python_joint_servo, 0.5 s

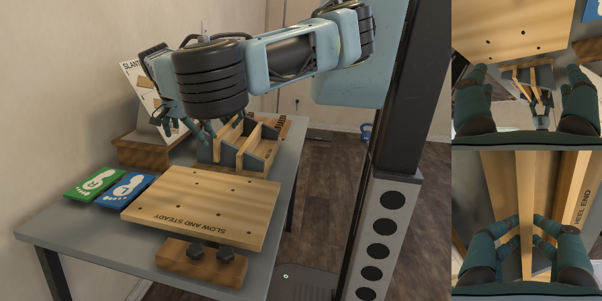R joints 55 52 -72 115 -113 89 60, 406 -184 127, -1 0 -100, -100 0 1, 12, tips 18 -14 130, 19 14 130, -19 13 130, -19 -15 130. L joints 74 58 -82 110 -79 74 33, 423 146 205, -11 -40 -91, 97 -26 0, 112, tips 19 66 131, 19 -66 131, -19 -66 131, -19 66 131. Torso joints 737. Base. Camera 91 821 499, 29 -86 -42, -95 -32 0
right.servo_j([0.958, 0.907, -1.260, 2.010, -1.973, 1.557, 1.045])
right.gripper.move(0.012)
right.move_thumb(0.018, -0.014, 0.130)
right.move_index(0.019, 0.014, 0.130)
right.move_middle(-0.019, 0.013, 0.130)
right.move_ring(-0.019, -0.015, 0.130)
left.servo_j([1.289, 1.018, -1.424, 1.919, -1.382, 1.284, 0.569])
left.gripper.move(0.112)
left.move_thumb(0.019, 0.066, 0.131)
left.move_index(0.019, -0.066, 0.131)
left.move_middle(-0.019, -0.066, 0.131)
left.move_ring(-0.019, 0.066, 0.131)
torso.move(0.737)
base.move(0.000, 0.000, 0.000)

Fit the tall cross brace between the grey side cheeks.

right.servo_j([0.920, 0.893, -1.288, 1.975, -2.023, 1.505, 1.037])
right.gripper.move(0.000)
right.move_thumb(0.018, 0.001, 0.123)
right.move_index(0.019, -0.011, 0.117)
right.move_middle(-0.018, -0.011, 0.117)
right.move_ring(-0.018, 0.008, 0.118)
left.servo_j([1.288, 1.017, -1.424, 1.917, -1.382, 1.284, 0.568])
